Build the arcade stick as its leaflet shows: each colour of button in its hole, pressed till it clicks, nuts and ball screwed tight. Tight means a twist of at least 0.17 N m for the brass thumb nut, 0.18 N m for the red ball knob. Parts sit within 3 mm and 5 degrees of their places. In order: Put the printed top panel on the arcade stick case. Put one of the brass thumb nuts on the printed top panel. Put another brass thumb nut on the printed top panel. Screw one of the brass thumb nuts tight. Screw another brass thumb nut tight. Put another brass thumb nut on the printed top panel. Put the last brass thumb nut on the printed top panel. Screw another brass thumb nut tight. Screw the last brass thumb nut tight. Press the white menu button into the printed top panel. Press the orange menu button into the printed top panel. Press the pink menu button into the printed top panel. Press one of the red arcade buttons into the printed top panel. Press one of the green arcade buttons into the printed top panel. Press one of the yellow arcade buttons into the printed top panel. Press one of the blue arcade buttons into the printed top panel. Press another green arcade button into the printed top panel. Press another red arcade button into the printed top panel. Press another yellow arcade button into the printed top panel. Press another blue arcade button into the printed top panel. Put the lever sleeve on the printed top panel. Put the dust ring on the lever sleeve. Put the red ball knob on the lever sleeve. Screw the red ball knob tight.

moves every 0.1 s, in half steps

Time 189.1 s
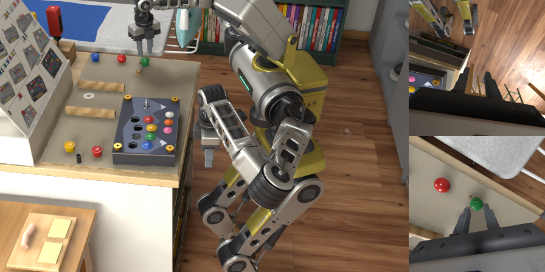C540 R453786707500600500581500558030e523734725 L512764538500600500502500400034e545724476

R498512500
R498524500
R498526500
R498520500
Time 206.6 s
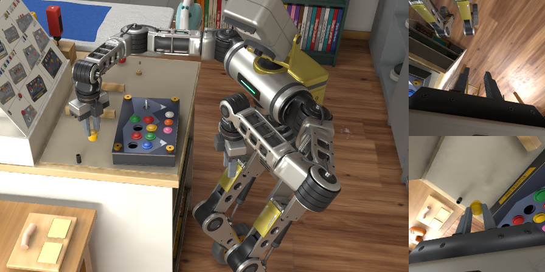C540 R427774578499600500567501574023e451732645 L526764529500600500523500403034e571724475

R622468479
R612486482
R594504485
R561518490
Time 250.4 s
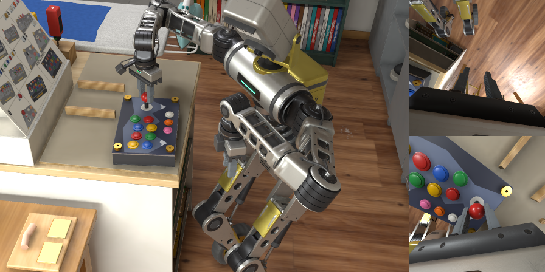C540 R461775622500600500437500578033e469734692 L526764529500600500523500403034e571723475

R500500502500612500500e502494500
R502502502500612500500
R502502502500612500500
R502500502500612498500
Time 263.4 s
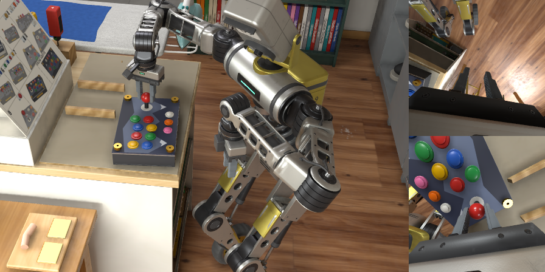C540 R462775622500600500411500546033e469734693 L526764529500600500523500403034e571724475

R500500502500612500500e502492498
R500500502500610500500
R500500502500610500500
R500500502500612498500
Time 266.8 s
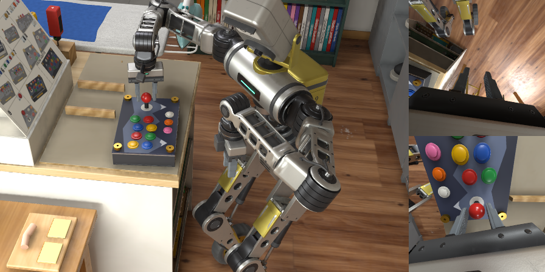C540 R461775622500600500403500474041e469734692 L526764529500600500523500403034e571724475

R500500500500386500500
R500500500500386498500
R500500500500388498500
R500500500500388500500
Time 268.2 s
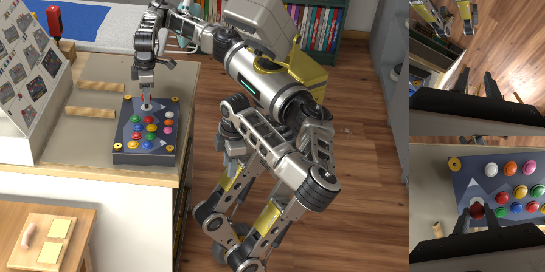C540 R462775622500600500511500401032e469734692 L526764529500600500523500403034e571724475

R500500500500598500500
R500500502500616500500
R500500502500618500500
R500500502500618500500e502494502 Le500500500
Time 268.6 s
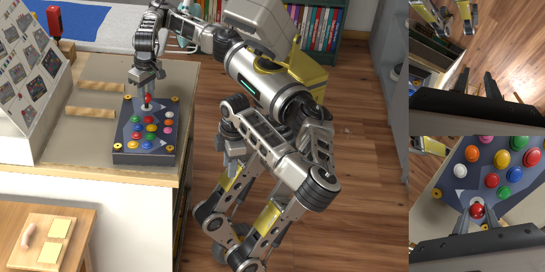C540 R462775622500600500431500427032e469735692 L526764529500600500523500403034e571724475

R500500502500618500500
R500500502500618500500
R500500502500618500500
R500500502500618500500
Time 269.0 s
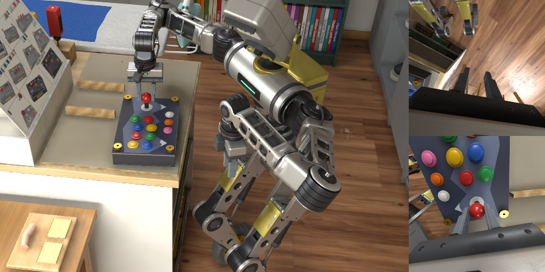C540 R462775622500600500400500497032e469734693 L526764529500600500523500403034e571724475

R500500502500618500500
R500500502500616500500e502494500
R500500502500616500500
R500500502500618500500
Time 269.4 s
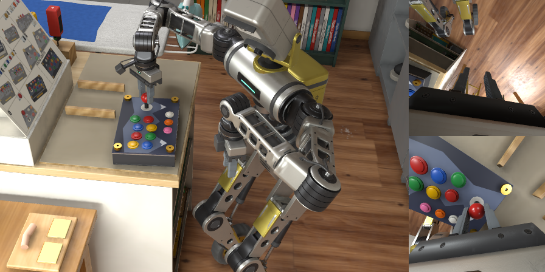C540 R461775622500600500443500582032e469733693 L526764529500600500523500403034e571723475

R500500502500610500500
R500500502500568500500
R500500500500524500500
hold
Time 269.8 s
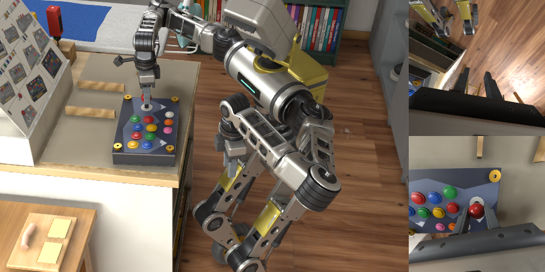C540 R461775622500600500481500598032e469734693 L526764529500600500523500403034e571723475

hold
R500500502500532500500
R500500502500562500500
R500500502500574500500e502492500 Le502500500
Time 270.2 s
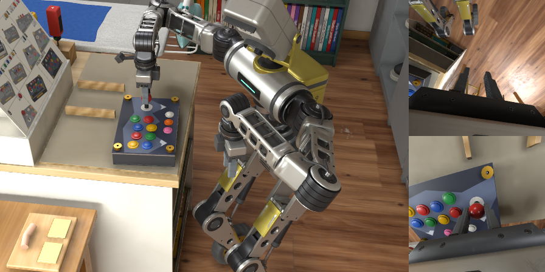C540 R461775622500600500510500599032e469734693 L526764529500600500523500403034e571723475

R500500500500572500500
R500500500500554500500
R500500500500536500500
R500500500500496500500
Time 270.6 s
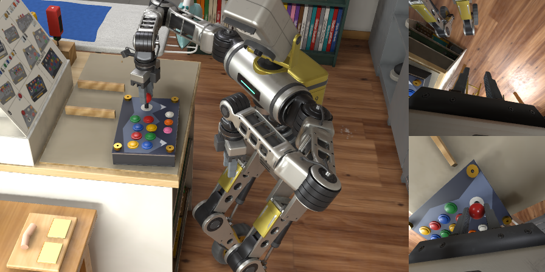C540 R462775622500600500542500591032e469733693 L526764529500600500523500403034e571723475

hold
hold
hold
hold
R500500500500496500512
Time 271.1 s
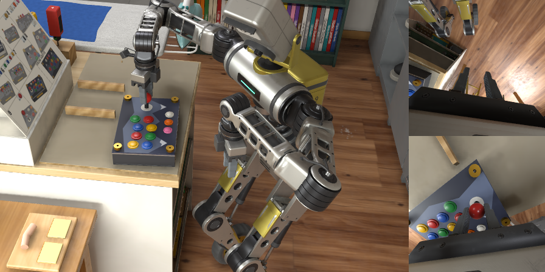C540 R462775622500600500536500593032e469733693 L526764529500600500523500403034e571723475

hold
hold
R500500500500500500500
R500498500
R502482500
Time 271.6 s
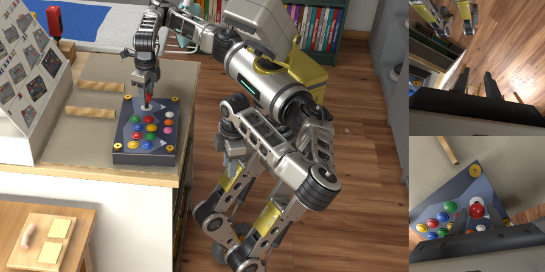C540 R462775622500600500536500593044e469733693 L526764529500600500523500403034e571723475

R504460500
R522436498
R545422494
R561430494
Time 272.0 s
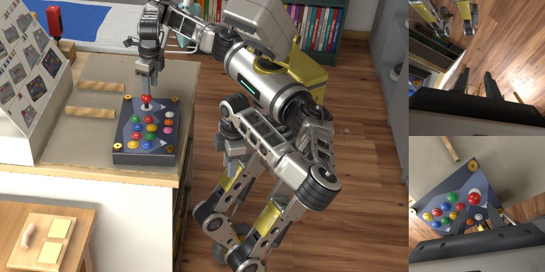C540 R465765622499600500536500593044e468729690 L526764529500600500523500403034e571723475

R567450494
R555470497
R538482498500500498500
R520492498
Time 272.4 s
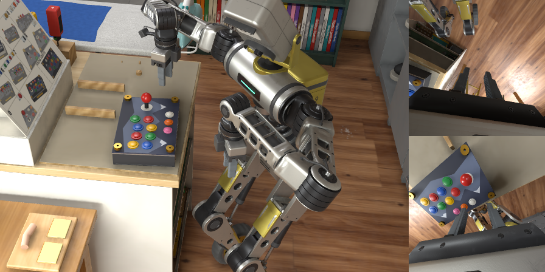C540 R478754621499600500535500594044e466725687 L526764529500600500523500403034e571723475

hold
hold
R500500500
hold
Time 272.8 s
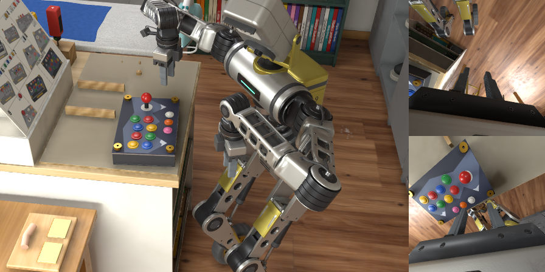C540 R479754621500600500535500594044e465725687 L526764529500600500523500403034e571723475

hold
hold
hold
hold
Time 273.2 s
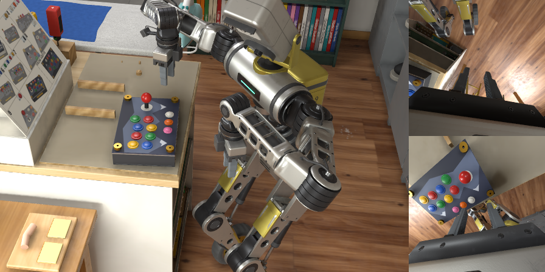C540 R479754621500600500535500594044e465725687 L526764529500600500523500403034e571723475

done
